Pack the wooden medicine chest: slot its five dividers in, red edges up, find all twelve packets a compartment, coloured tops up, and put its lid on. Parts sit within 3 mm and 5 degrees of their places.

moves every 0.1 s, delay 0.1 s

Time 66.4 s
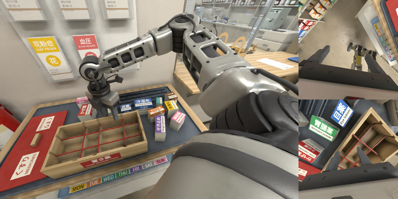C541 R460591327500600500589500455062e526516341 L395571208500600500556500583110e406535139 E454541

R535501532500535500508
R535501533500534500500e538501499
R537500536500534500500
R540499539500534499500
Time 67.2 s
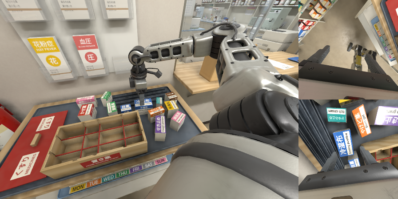C541 R490592356500600500519500402071e558521340 L395571208500600500556500583110e406535139 E454541

R502508503500501499500
R500505500
hold
hold
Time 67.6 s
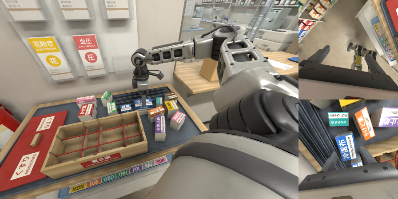C541 R492595357501600500517500401071e560523340 L395571208500600500556500583110e406535139 E454541

R499500500
hold
hold
R500508501500500501500
R500515503
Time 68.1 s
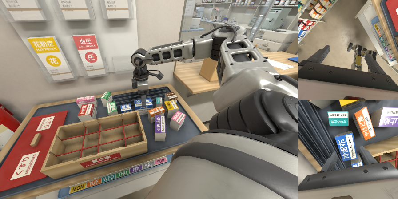C541 R492595357501600500517500402071e559523340 L395571208500600500556500583110e406535139 E454541

R501519503
R500519501500500500493
R500514500
R500506500
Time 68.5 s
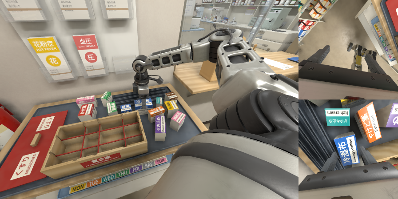C541 R492602358500600500517500402069e558525341 L395571208500600500556500583110e406535139 E454541

R500502500501500500493
hold
R500500500500500500497
R500498500500500500495e499497500
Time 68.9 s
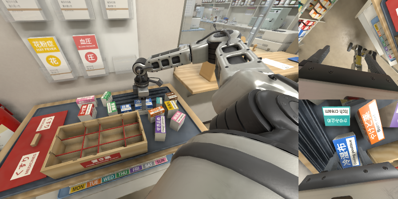C541 R492604358500600501517501402057e558525341 L395571208500600500556500583110e406535139 E454541

R500491500e501494499
R500479499
R499464498
R496453495
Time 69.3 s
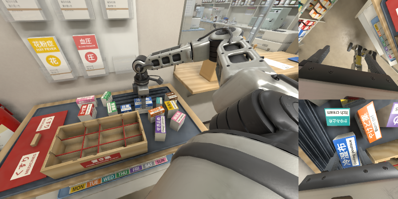C541 R492600358500600501517501402055e559523340 L395571208500600500556500583110e406535139 E454541

R489452483499499500500
R481460471500497500500
R473475460500497499500e480481502
R468488453500497499500e470481503
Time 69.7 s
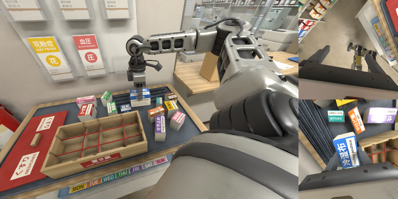C541 R487580351499600501519501402055e558518340 L395571208500600500556500583110e406534139 E454541

R466496450500496500500e464485503
R466500449499495500500e460487502
R465501449499496500500e456488500
R466501451500497500500e454489497
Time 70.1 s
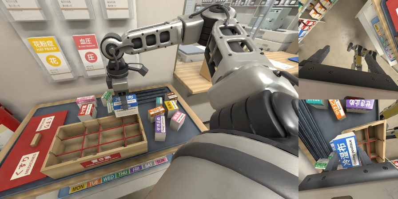C541 R473577330500600501525500403055e543511341 L395571208500600500556500583110e406534139 E454541

R473503460500497501500e462492495
R481505472
R491507486
R497508496
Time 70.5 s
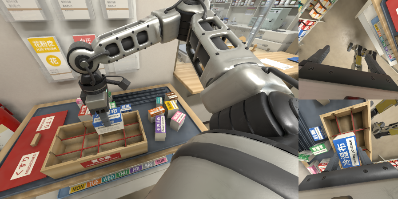C541 R461579312500600501529501404055e526507339 L395571208500600500556500583110e406534139 E454541

R500506500
R500503500
R500501500
hold
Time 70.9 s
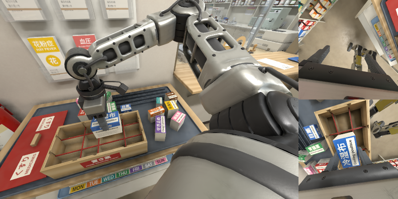C541 R460581311500600500529500404055e524508339 L395571208500600500556500583110e406534139 E454541

hold
R499506501
R498512501499500499500
R499517501
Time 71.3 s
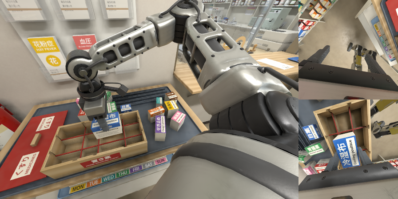C541 R460583311500600500529500404055e524509339 L395571208500600500556500583110e406534139 E454541

R500522500500500500500
R500532500
R500539500
R500532500
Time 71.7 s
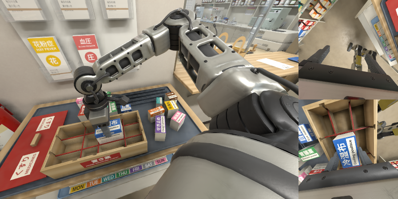C541 R460595311501600500529499404055e521514340 L395571208500600500556500583110e406534139 E454541

R500519500
R500508500
hold
hold
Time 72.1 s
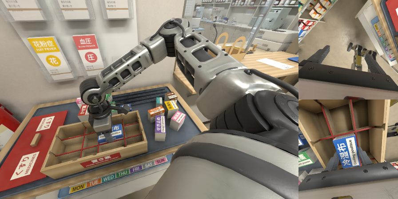C541 R460602311500600500529500404055e519519341 L395571208500600500556500583110e406534139 E454541

R500500500
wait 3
R500500500500500500511
hold
hold
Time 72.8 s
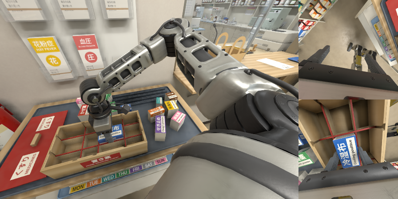C541 R460602311500600500529500404066e519519341 L395571208500600500556500583110e406534139 E454541

hold
R500497500
R500488500
R503479502500502500500
R511473507500505500500
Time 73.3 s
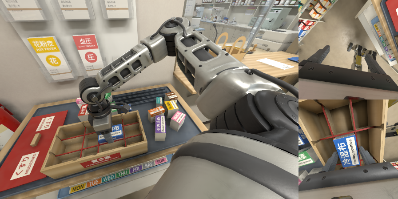C541 R460600311500600500529500404066e520518340 L395571208500600500556500583110e406534139 E454541

R523475513500511500500
R538486522500521500500
R547496528500528500503
R547500529500532500500e558506498
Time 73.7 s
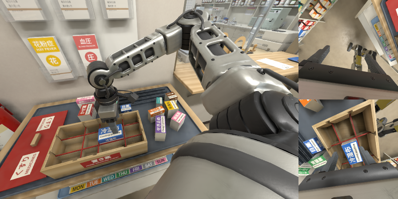C541 R470591317500600500511500401066e534514342 L395571208500600500556500583110e406534139 E454541

R545501527500533499500e554508494
R542501525500534499500
R541500524500534499500
R540500525501534500500
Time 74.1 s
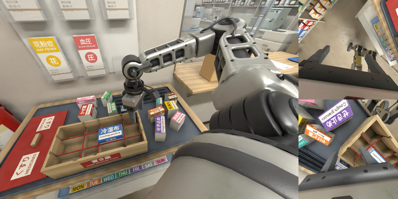C541 R489591329500600499462499407069e559519340 L395571208500600500556500583110e406535139 E454541

R541500525501534500500
R542500526500533499500
R544500527500533499500
R547500529500532499500
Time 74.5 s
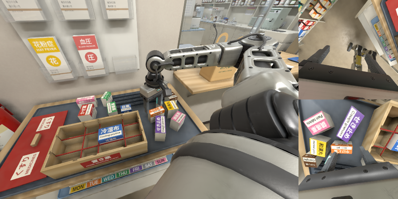C541 R507591340500600499422499438069e579528331 L395571208500600500556500583110e406535139 E454541

R546501528500527500500
R537504522501519500500
R525507515501511499500
R511508508
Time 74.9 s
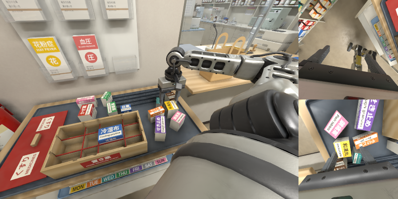C541 R526592351499600500404499474069e591538320 L395571208500600500556500583110e406535139 E454541

R503508503500501499500
R500505500
R499502500
R499501500
